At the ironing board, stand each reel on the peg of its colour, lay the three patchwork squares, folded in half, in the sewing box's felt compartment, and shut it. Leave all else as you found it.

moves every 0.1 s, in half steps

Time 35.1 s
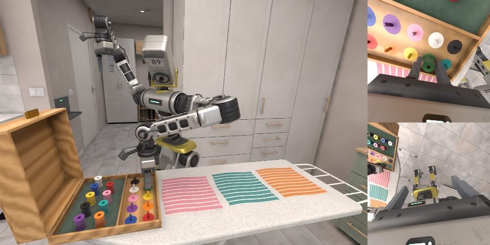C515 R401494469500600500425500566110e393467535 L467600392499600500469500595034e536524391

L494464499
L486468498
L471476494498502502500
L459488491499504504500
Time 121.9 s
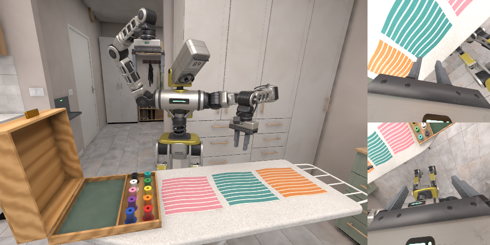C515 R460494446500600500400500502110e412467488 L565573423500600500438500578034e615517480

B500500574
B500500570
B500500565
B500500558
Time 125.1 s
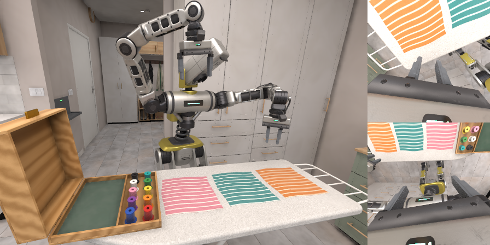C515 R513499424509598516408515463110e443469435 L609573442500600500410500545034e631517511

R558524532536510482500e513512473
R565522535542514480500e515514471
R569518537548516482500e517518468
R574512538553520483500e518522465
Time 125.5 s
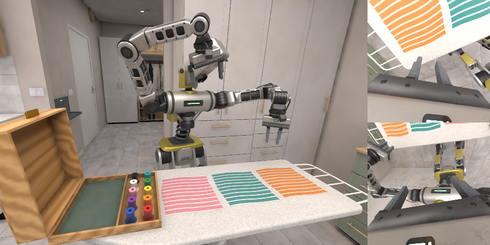C515 R525504430522589540409534477110e447472429 L609573442500600500410500545034e631517511

R577506536559526484500e519526462
R580498530565532487500e519528462
R584492520570538491500e520532461
R587490506576542497500e521536458
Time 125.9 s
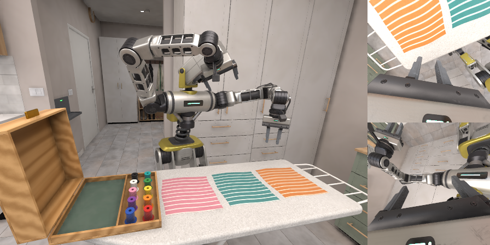C515 R545504438545555571413544522110e451478421 L609573442500600500410500545034e631517511

R590490488580546503500e521540458
R589496469585550510500e521544458
R588508449589554517500e519548459
R585528432592556525500e519552462
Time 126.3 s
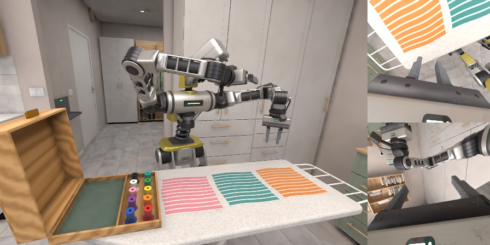C515 R564503432570513570429507570110e457487412 L609573442500600500410500545034e631517511

R579554419596558532500e519556462
R570584408598558539500e518558465
R559616406599556548500e519560467
R544646413602556556500e517564470
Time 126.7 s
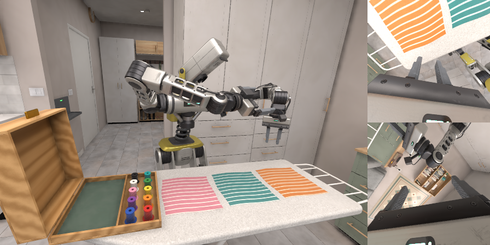C515 R580521413593498536471435570110e461500404 L609573442500600500410500545034e631517511

R528660428601554562500e513560475
R510652444592550563500e510550482
R494630461580546558500e506540487
R483608473568544554500e501532490
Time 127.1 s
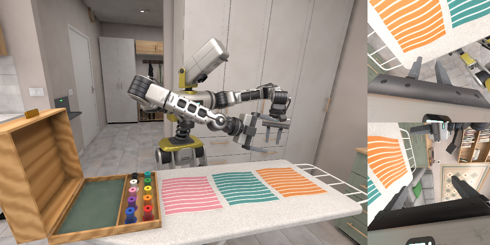C515 R584550402597524509522404518110e464511400 L609573442500600500410500545034e631517511

R474586478561542551500e500526493
R470568479553540547500e500516496
R464554485547538544500e502514496
R462540489540538541500e501512497
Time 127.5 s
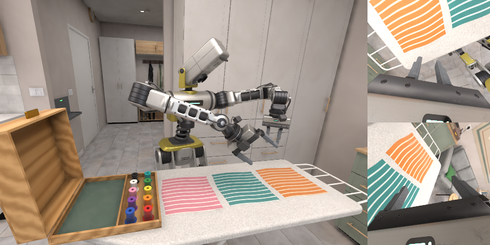C515 R578568397582557499553423466110e464516399 L609573442500600500410500545034e631517511

R459528488535538540500e499510498
R456520490531536537500e499508498
R452514492529536534500e499506498
R452510495526536533500e499508498
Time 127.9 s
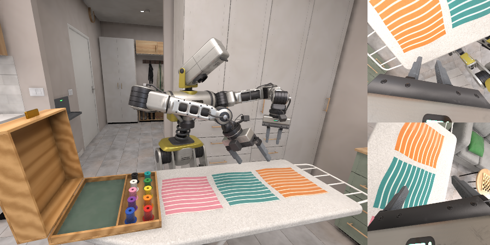C515 R567574395559581497556456430110e464518398 L609573442500600500410500545034e631517511

R451508498525534532500e502506499
R453506501521530529500e502506499
R456500502517528527500e502506499
R456498502516526525500e502506499
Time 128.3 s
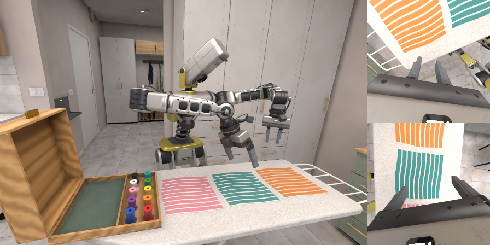C515 R557575395539592499543481412110e464519398 L609573442500600500410500545034e631517511

R459498502514524522500e502504499
R464496504510522520500e497504499
R469496503509518518500e500502500
R473496503508514516500e504504500
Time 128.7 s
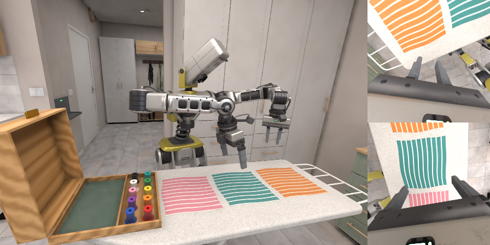C515 R549574395526597501531493405110e463520398 L609573442500600500410500545034e631517511

R478496502506512513500e502506499
R482496502504508510500
R488496500503506505500
R496498500
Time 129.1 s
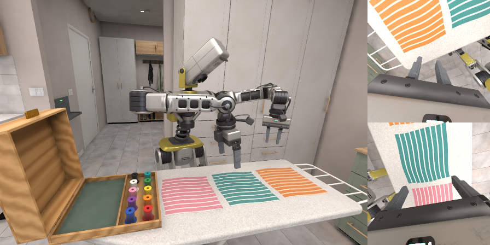C515 R545573396517598504523500403110e463520398 L609573442500600500410500545034e631517511

hold
hold
R500506500498500501460 L488508484500510500500
R500514500498500501460 L472514468498522501500
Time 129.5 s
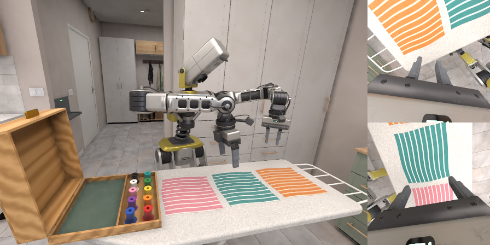C515 R545574396517598503523500403081e463520398 L607574440500600500413500549034e631517509

R500518500500500500460 L468516461498526501500
R501518502500500500467 L468516461499526503500
R501516502 L469518463499526503500
R501516502 L468516461498524501500
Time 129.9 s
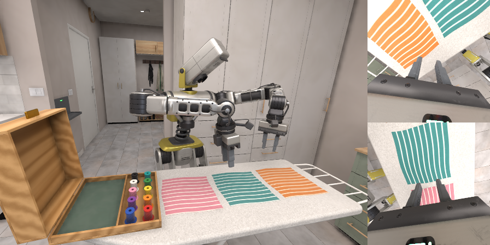C515 R545578396517599503523500403037e463522398 L600578431498600500425499566034e629516499

R500516500 L468516461498524501500
R500516500 L469516463497526502500e486498459
R503516501 L469516463497526502500
R503516501 L469516463498526501500
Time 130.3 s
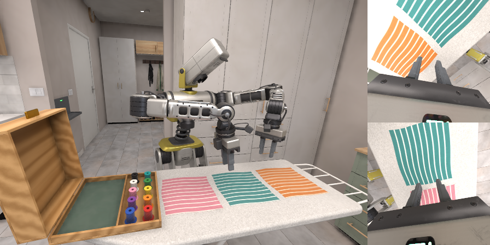C515 R545581396517599503523499403037e464524397 L593582423497600499439499579034e626516490

R501518502 L469516463499524503500
R500518500 L469516463499524503500
R500516500 L469516463498526501500
R501516502 L469516463497526502500
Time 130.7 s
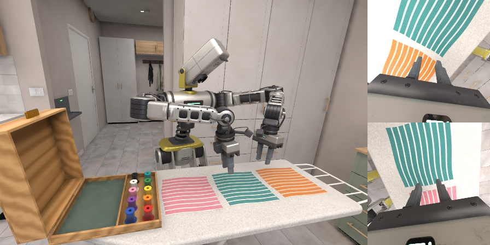C515 R545585396517599503523499403037e464526397 L587585415495600499455499590034e622518480

R501516502 L469516463497524502500
R501516502 L469518463498524501500e474506459
R500516500 L468516461498526501500e472506459
R500514500 L470516464498524501500e475512464
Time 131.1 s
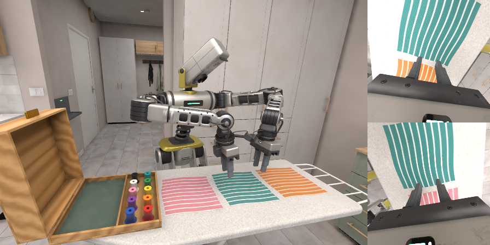C515 R545589396517599503523499403037e464528397 L580589406494600499473499596034e617520471

R501510502 L483510480498514501500e484506479
L494502494e495498496
Le501500502
hold
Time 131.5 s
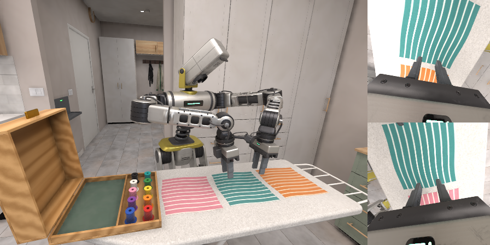C515 R545590397517599503523499403037e464529397 L578590404493600498477500597034e615521468

hold
hold
E498500
E481496
E452490
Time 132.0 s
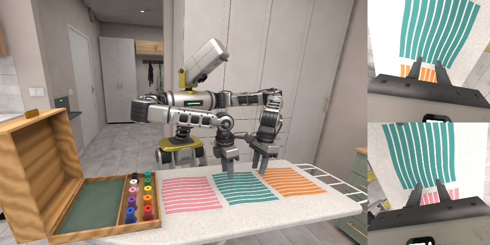C515 R545590397517599503523499403037e464528397 L578590404493600498477500597034e615521468

E424483
E411480
E419482
E447488
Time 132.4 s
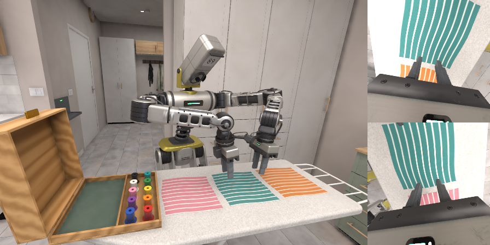C515 R545590397517599503523499403037e464528397 L578590404493600498477500597034e615521468

hold
hold
hold
hold
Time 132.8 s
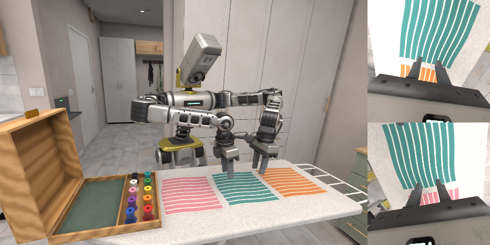C515 R545590397517599503523499403037e464528397 L578590404493600498477500597034e615521468

hold
hold
R499516502502502501500 L501516498500502500500
R498532503502504501500 L504532498500504500500
R498538503500504500500 L504540498500506500500
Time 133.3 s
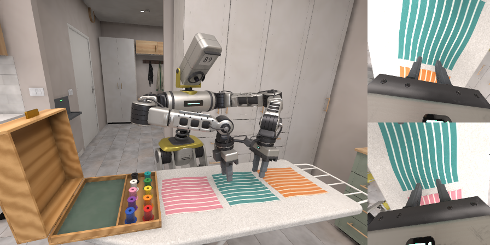C515 R545593397516599504521500402037e464530397 L579593404493600499478500598034e615523468

R498536503500504500500 L501538498500506500500
R497538505500506500500 L501538498500506500500
R498536503500506500500e500508500 L501536498500504500500
R499530502e500508500 L501530498e498510496
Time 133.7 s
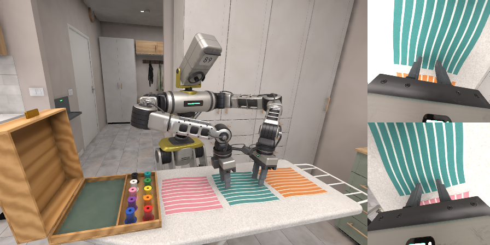C515 R545602398517599503517500401037e465534397 L579602404493600499483500598034e614528467

R500520500 L500522500500502500500
R500512500 L500512500
hold
R500500500
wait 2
R500502500 L500502500
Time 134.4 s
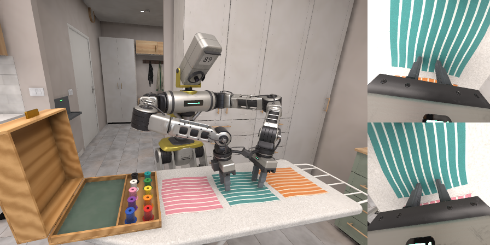C515 R545604398516599503517500401037e465535397 L579604404493600499483500599034e614529466

R500506500 L500504500
R500508500 L500506500
R500506500 L500506500
R500506500 L500508500
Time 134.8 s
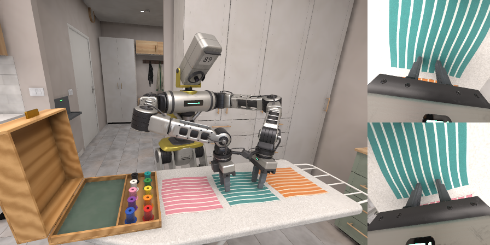C515 R545605398517599503517500401037e465536397 L579605404493600499483500599034e614529466

R499508502500500500497 L500508500
R500500500 L500500500
hold
hold
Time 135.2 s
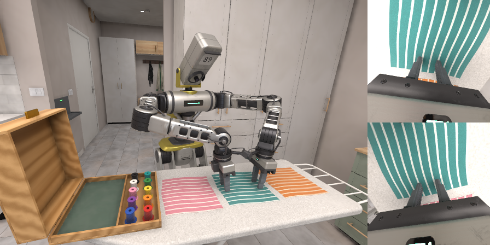C515 R545605398517599503517500401034e465536397 L579606404493600499483500599034e614529466

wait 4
R499502502 L500502500
R499504502 L500504500
R500506500 L500506500
L500508500
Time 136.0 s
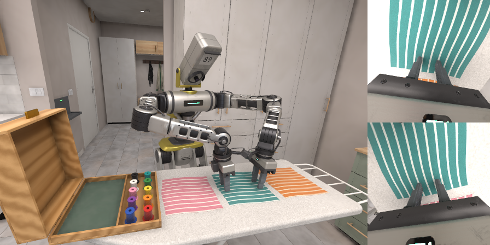C515 R545605398517599503517500401034e465536397 L579606404493600499483500599034e614530466

R500506500500500500500
R500508500 L500506500500500500500
hold
R500506500500500500490 L500506500500500500490
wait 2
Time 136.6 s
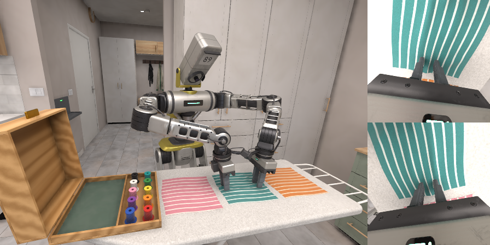C515 R545605398517598503517500401024e465536397 L579606404493600499483500599025e614530466

hold
hold
hold
hold
L500508500
hold
L500506500
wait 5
L500508500
R500508500
L500506500
R500506500
hold
L500508500
hold
R500506500502500501489 L500506500500500500490
hold
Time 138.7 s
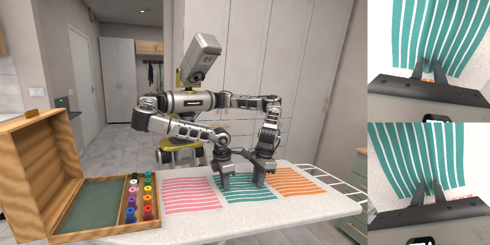C515 R545605398517598503517500401013e465536397 L579606404494600499483500599021e614530466

R500508500500500500500
L500506500500500500497
hold
R498506499
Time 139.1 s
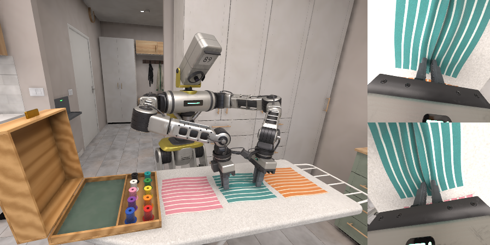C515 R545605398517598503517500401013e465536397 L579606404494600499483500599012e614530466

R498506499500500500487 L501508498500500500488
hold
hold
R501508498 L502506501
hold
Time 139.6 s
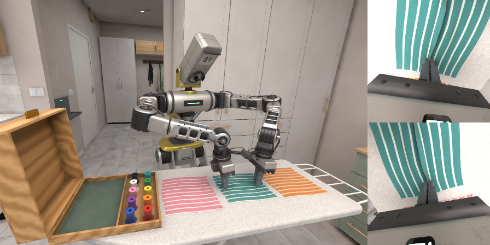C515 R545605398517598503517500401002e465536397 L579606404494600498483500599002e614530466

hold
R498506499
L501508498
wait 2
R501498498 L503498499
